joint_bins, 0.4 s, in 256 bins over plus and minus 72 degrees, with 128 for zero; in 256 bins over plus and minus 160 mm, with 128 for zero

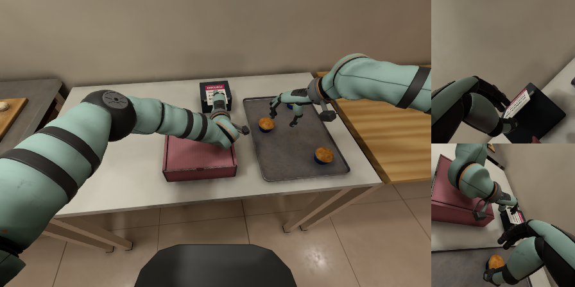R joints 73 74 -73 109 102 -50 14, 490 -197 164, 0 0 -100, 65 76 0, 45, tips 12 11 105, 20 68 105, 5 68 105. L joints 86 12 -110 68 35 -90 152, 632 -13 90, 67 8 -74, -73 -9 -68, 21, tips 12 -23 105, 18 -57 106, 3 -56 105. Torso joints 303. Base. Head 0 50. Camera 105 -2 572, 59 0 -81, 0 -100 0

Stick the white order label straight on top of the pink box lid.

128 128 128 128 128 128 128 142 128 128 128 128 128 128 128 128 128 122 125 134 114 118 139 119 29 128 123 128 128 134 128 128 132 128 128 128 128 128 128 128
